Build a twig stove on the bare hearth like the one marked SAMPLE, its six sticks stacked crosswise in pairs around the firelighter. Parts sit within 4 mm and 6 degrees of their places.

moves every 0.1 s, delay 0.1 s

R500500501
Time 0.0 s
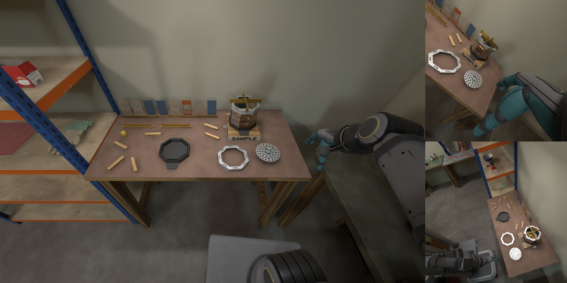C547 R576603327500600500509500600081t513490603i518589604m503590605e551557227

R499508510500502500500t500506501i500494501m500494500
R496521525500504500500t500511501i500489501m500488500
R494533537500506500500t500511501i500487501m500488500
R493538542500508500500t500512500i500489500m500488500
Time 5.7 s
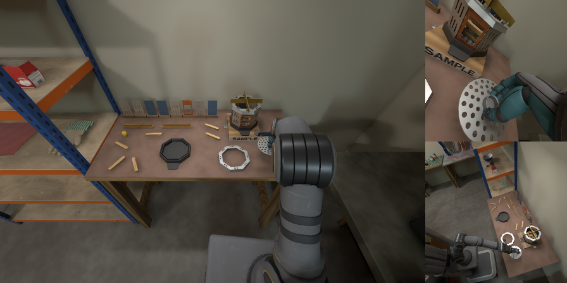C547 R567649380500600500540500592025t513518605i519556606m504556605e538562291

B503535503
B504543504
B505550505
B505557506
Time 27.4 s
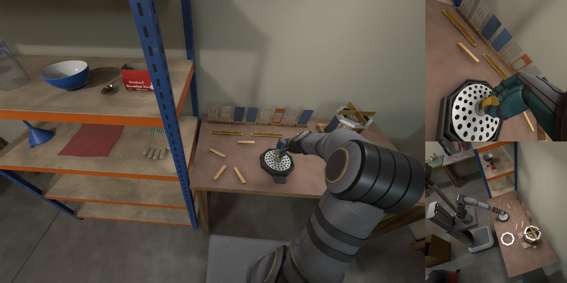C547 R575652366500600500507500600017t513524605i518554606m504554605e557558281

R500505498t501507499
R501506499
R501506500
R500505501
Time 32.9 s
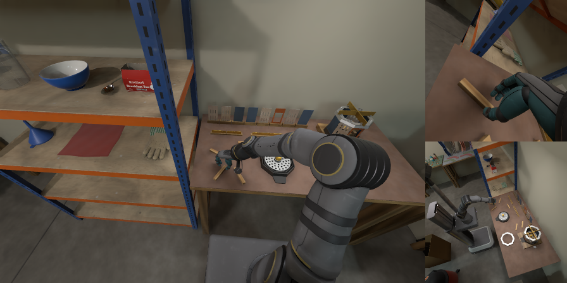C547 R513664358500600500420500559024t513520604i518556605m503557606e558563291

Rt500504500i500494500m500494500
Rt500504500i500495500m500494500
Rt499504500i500495500m500494500
Rt499504500i500494500m500494500
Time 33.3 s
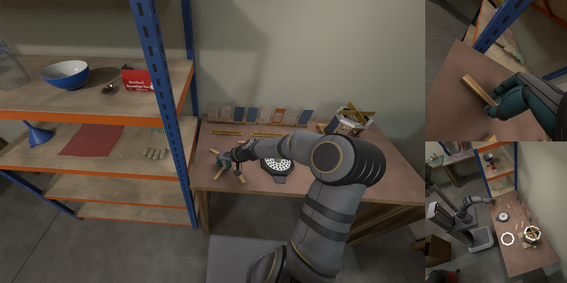C547 R513666358500600500420500559013t513524604i518550606m503550606e559566293

Rt500499500m500498500
Rt501506498i500496498m500498498
Rt501512497i499494497m500497498
Rt502518494i499493496m500496497
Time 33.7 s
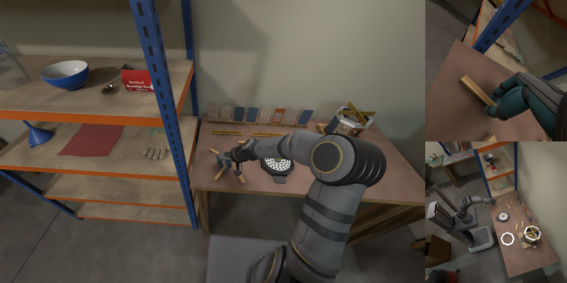C547 R513666358500600500420500559010t513524604i518547605m503548605e559566293

Rt501516495
Ri500490496m501495498
R501498500t501513496i500490496
R504488500500502500500t500511497i500492497
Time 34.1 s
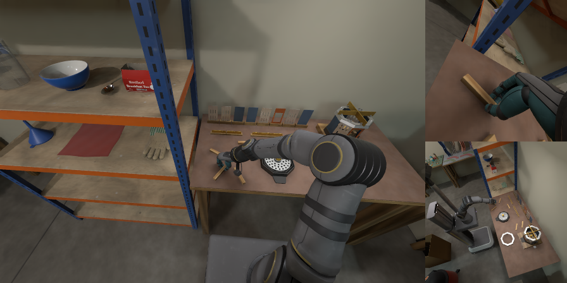C547 R513666358500600500420500559009t513526604i518548605m504548605e559565293

R509478500500505500500t500509498i499493498m500496499
R522470500500511500500t500508498i499494498
R535469501500516500500t500508498i499495498
R545471501499520500500t500507498
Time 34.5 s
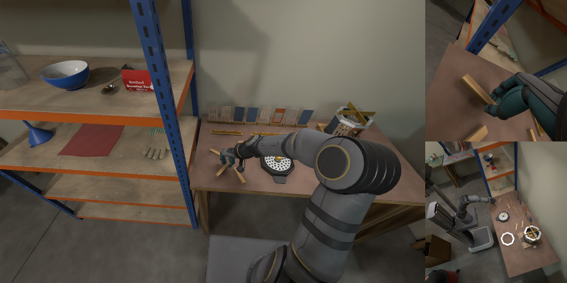C547 R520657358500600501427500569010t513525604i517548605m504548606e557559285

R550475501499522500500m500497498
R552478501500522500500i500496499
R553481501500522500500m500498499
R554485501500521500500
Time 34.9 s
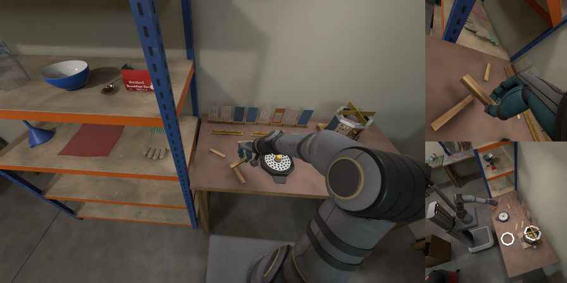C547 R539648359500600500449500586010t513525604i517548605m504548605e554554275

R555489501500522500500t500506499
R556493501500522500500
R556497501499522500500
R556503502499521500500
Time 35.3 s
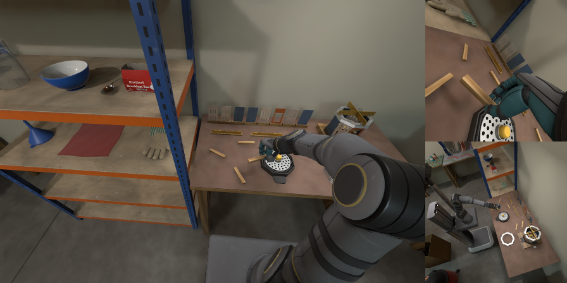C547 R559645359499600500476500597010t513525605i518548605m504548606e554554272

R555508502500521499500
R552515501500521499500
R545520501500519499500
R530523501500513500500
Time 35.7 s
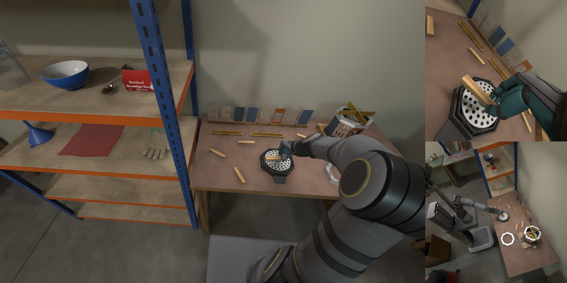C547 R578650359499600500502500600010t513525605i518548605m504548606e559556275

R516522501
R506515500
hold
hold
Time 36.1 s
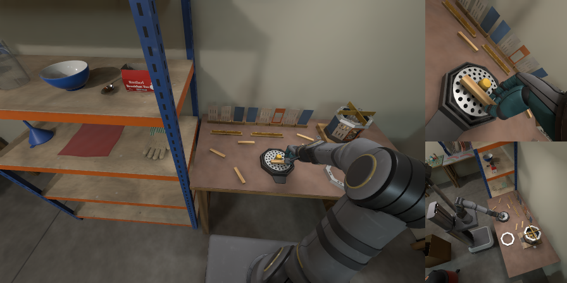C547 R583656359499600500507500600010t513525605i518548605m504548606e563558277

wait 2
R500501501
R500503501
R500505501
R500505501
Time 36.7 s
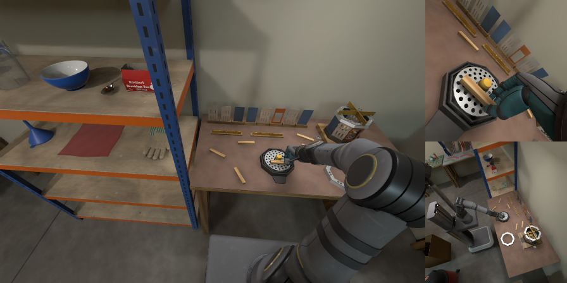C547 R582656359500600500507500600010t513525605i518548605m504548606e564558277

R499505501
R499505501
R500505501
R500504501
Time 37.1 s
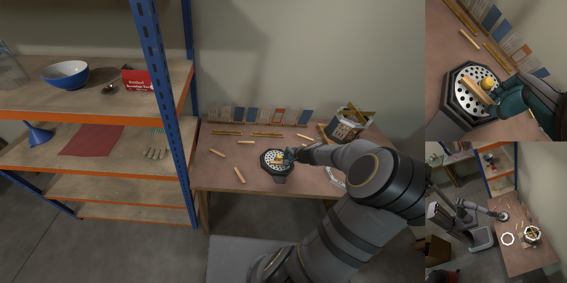C547 R582658360500600500507500600010t513525605i518548605m504548606e565559278

R500503500
R500501500
hold
hold
